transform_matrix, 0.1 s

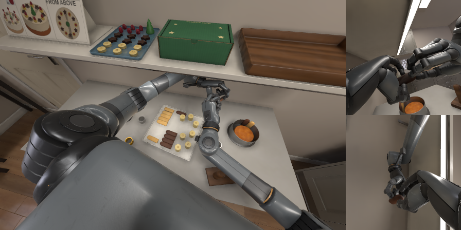R 525 33 238, 94 -27 -23, 35 75 56, 23, tips 17 28 124, 25 67 124, 6 68 124, -13 40 66. L 568 15 223, -35 -76 -55, -21 64 -74, 12, tips 17 -26 107, 26 -65 109, 6 -44 70, -13 -41 63. Base. Head 30 56. Camera 112 36 659, 48 28 -83, 50 -87 0
right matrix: -0.021 0.352 0.936 0.525 0.602 0.752 -0.269 0.033 -0.798 0.558 -0.228 0.238; gripper: 0.023; thumb: 0.017 0.028 0.124; index: 0.025 0.067 0.124; middle: 0.006 0.068 0.124; ring: -0.013 0.040 0.066
left matrix: -0.915 -0.205 -0.347 0.568 0.145 0.636 -0.758 0.015 0.376 -0.744 -0.552 0.223; gripper: 0.012; thumb: 0.017 -0.026 0.107; index: 0.026 -0.065 0.109; middle: 0.006 -0.044 0.070; ring: -0.013 -0.041 0.063
base: 0.000 0.000 0.000
head: 0.525 0.976

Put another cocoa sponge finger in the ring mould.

right matrix: -0.024 0.356 0.934 0.537 0.613 0.743 -0.268 0.030 -0.790 0.566 -0.236 0.235; gripper: 0.019; thumb: 0.017 0.031 0.124; index: 0.025 0.066 0.124; middle: 0.006 0.067 0.124; ring: -0.013 0.040 0.065
left matrix: -0.915 -0.205 -0.348 0.568 0.145 0.636 -0.758 0.015 0.376 -0.744 -0.552 0.223; gripper: 0.011; thumb: 0.018 -0.026 0.107; index: 0.026 -0.064 0.108; middle: 0.006 -0.044 0.071
